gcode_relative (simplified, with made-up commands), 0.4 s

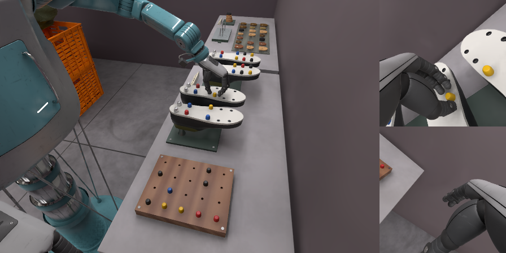R 407 -196 240, 0 0 -100, 100 0 0, 96, tips 15 -12 123, 21 106 124, 4 106 125. L 475 459 126, 0 0 -100, -99 -17 0, 22, tips 15 -28 124, 24 -65 125, 6 -66 126. Base. Camera 627 -218 586, -26 68 -68, 94 34 -1

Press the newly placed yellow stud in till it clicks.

T2 G91 G1 X17.0 Y3.2 Z9.9 A0.0 B0.0 C0.0 S22.5
